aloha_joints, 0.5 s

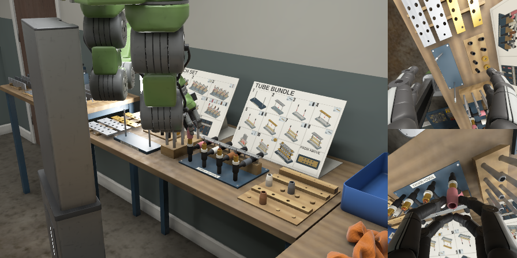R joints -62 18 36 56 115 127 108, 406 245 997, 35 -4 -94, 11 99 0, 18, tips 18 -16 146, 18 18 146, -18 7 143, -18 -6 142. L joints 60 -5 79 43 109 161 -137, 301 589 1068, 0 0 -100, 100 -9 0, 126, tips 18 74 147, 18 -74 147, -18 -74 147, -18 74 147. Torso joints 804. Base. Camera -263 -995 1529, 44 82 -35, 88 -48 0
[1.055, -0.080, 1.384, 0.746, 1.897, 2.804, -2.388, 1.00, 0.018, 0.074, 0.147, 0.018, -0.074, 0.147, -0.018, -0.074, 0.147, -0.018, 0.074, 0.147, -1.087, 0.320, 0.623, 0.983, 2.009, 2.223, 1.880, 0.14, 0.018, -0.016, 0.146, 0.018, 0.018, 0.146, -0.018, 0.007, 0.143, -0.018, -0.006, 0.142, 0.804, 0.000, 0.000, 0.000]

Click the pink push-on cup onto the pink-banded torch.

[1.055, -0.081, 1.385, 0.746, 1.897, 2.805, -2.388, 1.00, 0.018, 0.074, 0.147, 0.018, -0.074, 0.147, -0.018, -0.074, 0.147, -0.018, 0.074, 0.147, -1.087, 0.324, 0.568, 0.990, 2.055, 2.153, 1.938, 0.03, 0.018, -0.006, 0.143, 0.018, 0.003, 0.141, -0.018, 0.004, 0.142, -0.018, -0.003, 0.141, 0.804, 0.000, 0.000, 0.000]
